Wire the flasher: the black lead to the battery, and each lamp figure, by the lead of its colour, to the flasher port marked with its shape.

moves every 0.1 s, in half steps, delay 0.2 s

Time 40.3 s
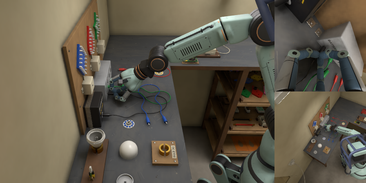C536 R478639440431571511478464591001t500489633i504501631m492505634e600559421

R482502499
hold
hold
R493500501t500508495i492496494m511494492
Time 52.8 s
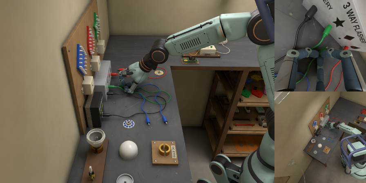C536 R488643459443580520491470595006t500487633i509505634m492505634e600559424

Rt500505496i492495495m508495494
R500504503t500506496i492496496
R498502501t500507496i493497497m508494494
R500494503t500507496i493498496m509494493
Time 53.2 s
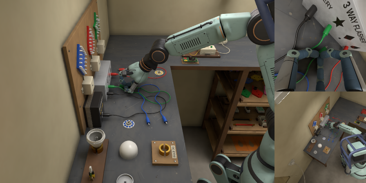C536 R488643459443580520491470595003t500488633i507503631m493505633e600559424

R500488503i493498495m509493492
R498478501t500507495i492497494m511493491
R498468501t500508495m511492491
R501460504501496502500t500508494i491496493m512492490
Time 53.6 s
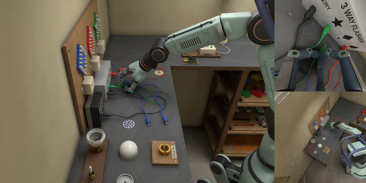C536 R488642459443580520491470595001t500489633i506502631m493505633e601559424

R500454510501494502500t500509494i490496493
R498448517501492502500i489495492m513491489
R497444525500492503500t500510493m514490488
R498440540500490503500
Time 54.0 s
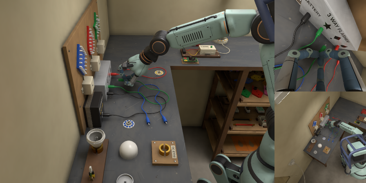C536 R488634460442579519489469594001t500489633i505502631m493505634e603557423

R497440551500486503500
R496444565501484504500
R492448576501484504500
R482452573501484504500
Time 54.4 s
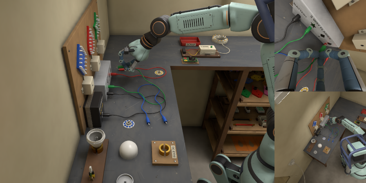C536 R487621468439578514481469593001t500489633i505501631m493505634e604558425

R470462562503486503500
R461476541501492502500i489495491
R459486525501496502500
R466494512
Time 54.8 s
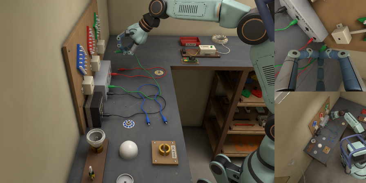C536 R483610483436577507471467590001t500489633i505501631m493505634e597563432

R478498502
R489498499
hold
hold
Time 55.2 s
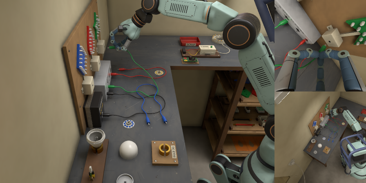C536 R476608487436576507470467589000t500489633i505501631m493505634e590569436

hold
R500500500498500501500
R500500500498504504500
R499500498501508507500
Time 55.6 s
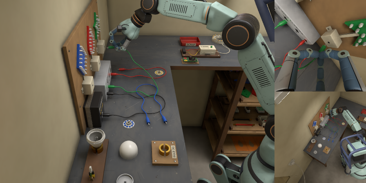C536 R476608486435576507470467589000t500489633i505501631m493505634e590569436

R497500497502510509500
R499500498501510507500
R496500498499506506500
R490500498
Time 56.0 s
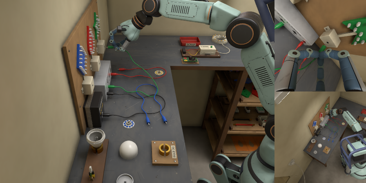C536 R475608486432573511477465591000t500489633i505501631m493505634e592567435

R487498500
R488500502
R490502500
R487502500t500511493i488495491m515490487
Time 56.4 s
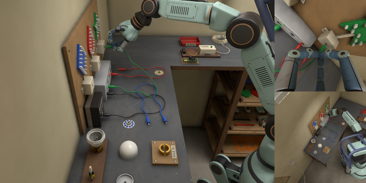C536 R473608486431571512479465591000t500489633i505501631m493505634e592567434

R484502500t500512491i486494489m517489485
R483502498t500513490i485493487m518488483
R482502499t500514490i485493487m519488482
R479504499
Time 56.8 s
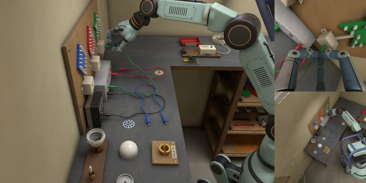C536 R472608486431571512479465591000t500489633i505501631m493505634e590568435

hold
hold
hold
hold
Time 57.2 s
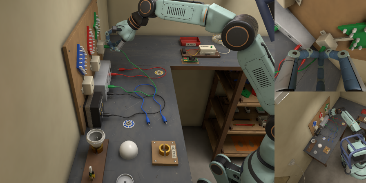C536 R470608486431571512479465591000t500489632i504502630m493506634e588570435

hold
R493502501t500507495i492496494m511493491
R497502503t500500499i499500500m501500500
R498502501t500498500i502501500m498501500
R498502501t500496500i504502500m496502500
R501502502t500489501i512508501m489506499
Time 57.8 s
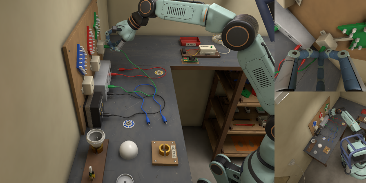C536 R470608486431571511479465591001t500489633i505501631m493506634e589569435

R503500500t500490500i517511502m488506499
R509492498i517512502m491504499
R517484496i507505501
R527480489500494500500i501501501
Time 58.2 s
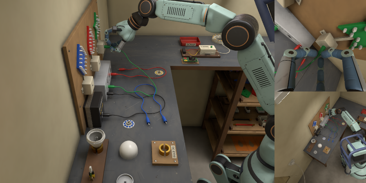C536 R471608486431571512479465591020t500480633i514507631m485510634e589569435

R532480479502488499500
R535488470500480497500
R536494458500474497500i499499500
R536500453502470499500
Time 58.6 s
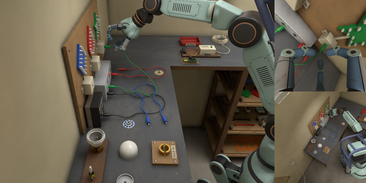C536 R476604484431571509475465590030t500477633i521512632m481512633e594565433

R536504448502466499500
R531508449500466497500
R530510451500464497500
R526512453502464499500
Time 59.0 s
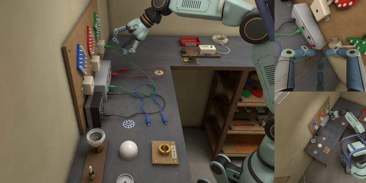C536 R484604473431572494456464582030t500477633i520511633m481512633e601561430

R525512454502464499500
R522514454502464496500
R521516455502464496500
R519518457500466497500
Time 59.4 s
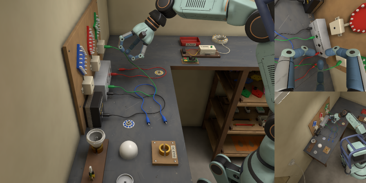C536 R490607462435573478435463567030t500477633i520511632m481512633e603559429

R517518458502466499500
R516518459502464499500
R516520459500464497500
R516520459502464496500
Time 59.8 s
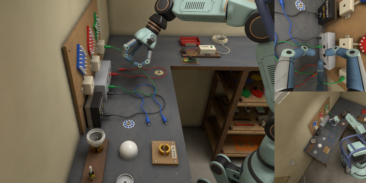C536 R495610452445575463419463547030t500477633i520511632m481512633e603559429

R515518458503464497500
R515518458502466499500
R515520458500466497500
R516518456500464497500
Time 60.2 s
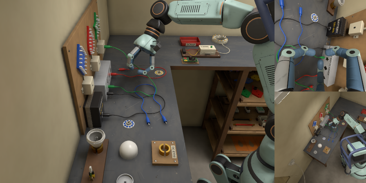C536 R499615443458576451409464522030t500477633i520511632m481512633e600561429

R516518456502464499500
R518520455503466497500
R516522453502466496500
R515522452500464497500
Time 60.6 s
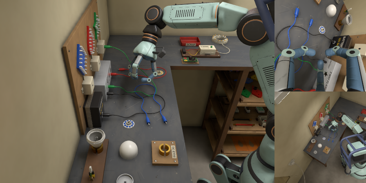C536 R503619433473577443406465497030t500477633i520511632m481512633e597562429

R517524451502464499500
R519526447502464499500
R519530447502466499500
R517534451502468499500
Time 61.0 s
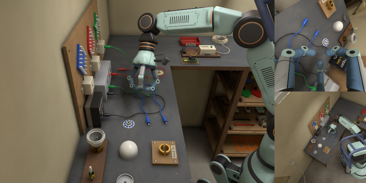C536 R507624422490579439410467471030t500477633i520511632m481512633e593564428

R515538458502472499500
R509540467500478497500
R506536475500484497500
R503528485502492499500
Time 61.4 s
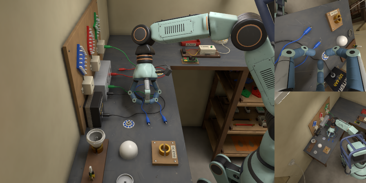C536 R511631411506580440419468450030t500477633i520511632m481512633e590565426

R504520492
R502510496
hold
hold
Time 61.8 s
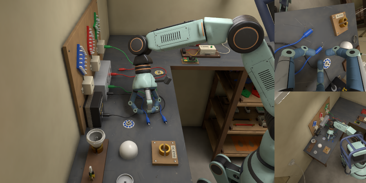C536 R512638407512580441423470444030t500477633i520511632m481512633e587566425

hold
R500508500t500505500i496498500m505497499
R500518500
R500524500i496498500
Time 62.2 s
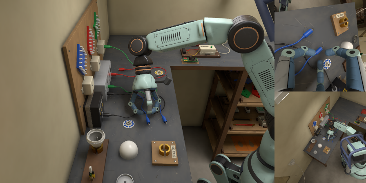C536 R512638407511580441423469444030t500477633i520511632m481512633e587566425

R502522499501502502500t500504500i496498500m504497500
R500516500i496498500m504497500
R500508500500500500500t500503500i496498500
R500506500t500504500i496497500m504497500
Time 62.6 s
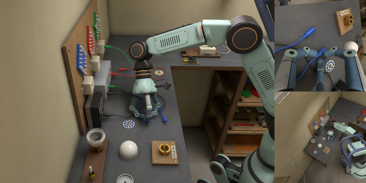C536 R513643407510580441423469445016t500484633i515508633m487508633e587567425

R500506500t500504500i496497500m504497500
Rt500504500i496497500m504498500
Rt500504500i499500500m501500500
Rt500504500m500501499
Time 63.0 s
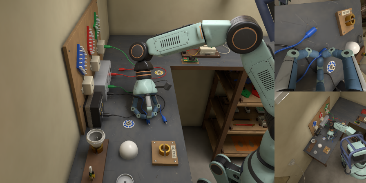C536 R513644407511580441423469444008t500488632i512506633m490505633e587567425

Rt500502498i495497497m505497497
Ri495496496m506496496
Rt500501498
Rt500502498
